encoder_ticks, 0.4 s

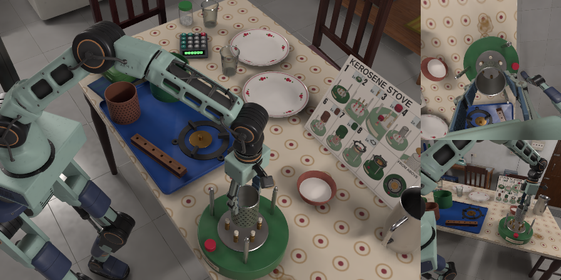R joints -24 46 -25 71 19 67 22, 629 101 984, 1 0 -100, -41 -91 -1, 71. Torso joints 368. Base. Camera 803 -515 1958, -26 60 -76, 93 38 -2
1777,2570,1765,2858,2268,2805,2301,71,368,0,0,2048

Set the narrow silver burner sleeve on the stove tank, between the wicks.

1777,2575,1766,2859,2264,2799,2295,64,368,0,0,2048
